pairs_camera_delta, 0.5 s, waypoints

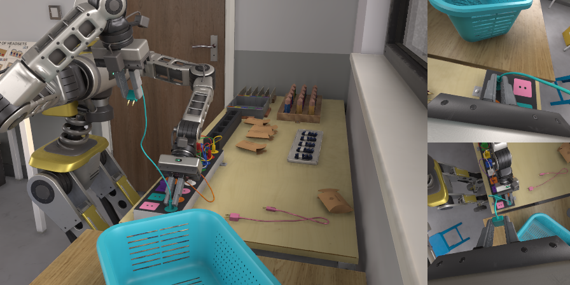R -185 -114 940, 11 77 62, 95 10 -29, 22. L -110 152 1083, -19 88 -44, -97 -9 25, 11. Base. Camera 1320, 0 -94 -34

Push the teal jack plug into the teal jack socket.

R: position x=+0 y=+0 z=+0 grip=-22 | L: position x=+0 y=-1 z=+0 rotation rx=+0.3 ry=+0.0 rz=+0.0 grip=+11 | base forward=+0 left=+0 turn_left=+0.0
